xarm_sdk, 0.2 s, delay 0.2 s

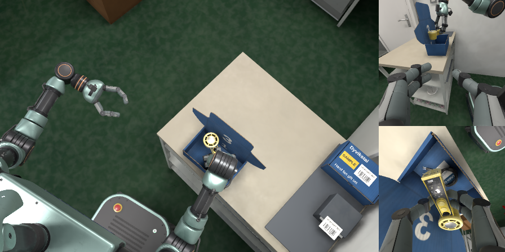R 514 -238 950, 25 12 -96, -63 78 -7, 23, tips 0 -20 145, 12 17 145, -12 23 147. L 493 177 958, 4 -95 -31, -99 1 -14, 40, tips 0 29 145, 12 -28 147, -12 -28 146. Base. Camera 238 -277 2234, 24 14 -96, 51 -86 0
right.set_servo_cartesian([513.5, -238.4, 949.7, -175.8, 15.6, -139.9])
right.set_gripper_position(154)
right.move_thumb(0.0, -20.1, 144.7)
right.move_index(11.5, 17.3, 145.0)
right.move_middle(-11.5, 22.6, 146.6)
left.set_servo_cartesian([492.7, 176.7, 958.0, -155.6, -70.2, -113.6])
left.set_gripper_position(270)
left.move_thumb(0.0, 29.2, 145.2)
left.move_index(11.5, -28.0, 146.6)
left.move_middle(-11.5, -28.0, 146.4)
base.move(0.0, 0.0, 0.0)

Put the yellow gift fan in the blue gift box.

right.set_servo_cartesian([523.0, -233.6, 917.6, -180.8, 12.4, -137.2])
right.set_gripper_position(55)
right.move_thumb(0.0, -2.8, 138.3)
right.move_index(11.5, 5.4, 140.9)
right.move_middle(-11.5, 4.6, 140.5)
left.set_servo_cartesian([492.5, 176.7, 958.1, -155.5, -70.2, -113.7])
left.set_gripper_position(271)
left.move_thumb(0.0, 29.6, 144.9)
left.move_index(11.5, -27.7, 146.6)
left.move_middle(-11.5, -28.2, 146.1)
